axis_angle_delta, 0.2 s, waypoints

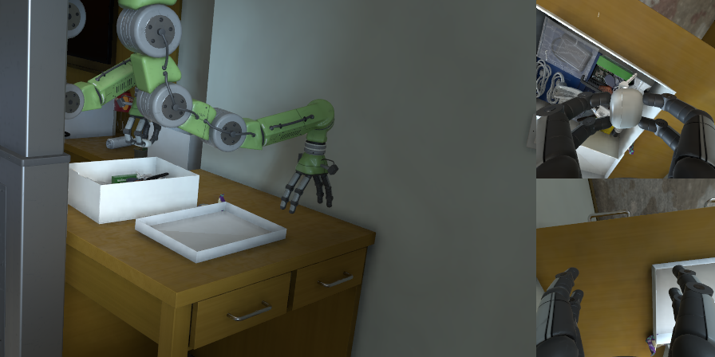R 584 -301 96, 0 2 -100, -100 9 0, 126, tips 19 -74 147, 18 74 146, -18 74 147, -18 -74 147. L 395 221 165, 1 0 -100, 91 40 1, 36, tips 18 27 130, 18 -25 130, -18 -25 130, -18 25 130. Base. Camera -796 -1371 603, 72 64 -25, 68 -72 11

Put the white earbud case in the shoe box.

right position: 0.1 -0.1 -0.1; thumb: 0.0 -0.1 0.0; index: 0.0 0.0 0.0; middle: 0.0 -0.1 0.0; ring: 0.0 0.1 0.0
left position: 0.1 -0.1 0.0; gripper: 2.2; thumb: 0.0 -0.6 -0.3; index: 0.0 0.8 -0.3; middle: 0.0 0.8 -0.3; ring: 0.0 -1.0 -0.4
base: -4.7 -2.3 0.6
